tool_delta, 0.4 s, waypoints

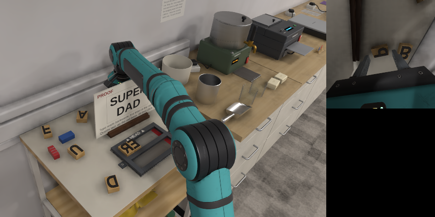R -92 709 945, 2 100 6, -94 0 33, 63. Camera 759, 7 61 79, 99 -11 0

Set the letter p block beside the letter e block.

R502499525500499500460
